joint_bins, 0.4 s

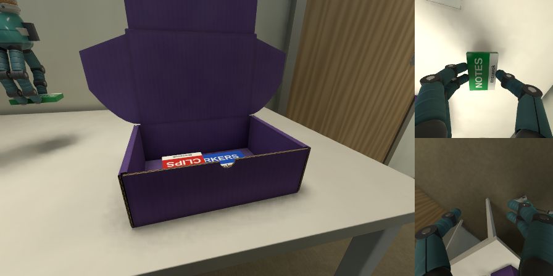R joints 85 122 -83 94 -68 72 16, 342 -618 133, 0 0 -100, -90 44 0, 84, tips 0 -51 146, 12 50 146, -12 50 146. L joints 90 74 -57 77 -92 92 45, 590 383 131, 6 0 -100, 93 36 6, 47, tips 0 30 146, 12 -36 146, -12 -34 147. Torso joints 414. Base. Head 0 24. Camera 192 0 198, 91 0 -41, 0 -100 0

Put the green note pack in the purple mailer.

128 128 128 128 128 128 128 170 128 128 128 128 128 128 128 128 128 110 169 133 231 144 113 187 66 128 128 128 128 128 128 128 128 128 128 128 128 128 128 128
